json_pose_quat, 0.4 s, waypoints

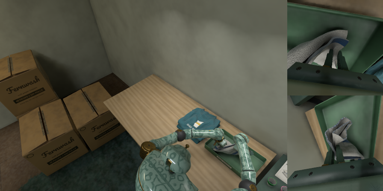R 685 -104 165, 41 1 -91, -91 -1 -41, 8. L 667 41 33, 26 -8 -96, 9 99 -6, 15. Base. Camera -177 -338 1428, 36 65 -67, 80 -58 -14
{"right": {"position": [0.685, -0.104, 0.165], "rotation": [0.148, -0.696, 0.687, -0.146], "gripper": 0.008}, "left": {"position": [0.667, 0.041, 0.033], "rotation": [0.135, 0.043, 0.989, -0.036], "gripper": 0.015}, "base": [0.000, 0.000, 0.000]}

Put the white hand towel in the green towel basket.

{"right": {"position": [0.710, -0.101, 0.163], "rotation": [0.174, -0.690, 0.682, -0.168], "gripper": 0.006}, "left": {"position": [0.669, 0.047, 0.033], "rotation": [0.143, 0.015, 0.989, -0.027], "gripper": 0.010}}
